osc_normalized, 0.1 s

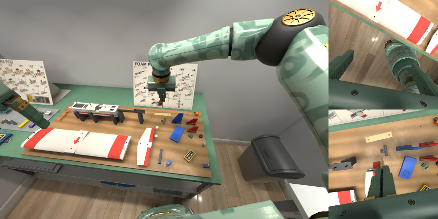R 552 -59 218, 16 -4 -99, -17 -99 1, 2. L 365 341 330, 0 0 -100, 0 -100 0, 110. Base. Head -8 46. Camera 149 -11 564, 69 -10 -72, -14 -99 0

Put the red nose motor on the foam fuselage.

[0.000, 0.000, 0.000, 0.000, 0.000, 0.000, 1.00, 0.000, 0.000, 0.000, 0.000, 0.000, 0.000, -1.00, 0.020, 0.105, -0.004, 0.000, 0.000]
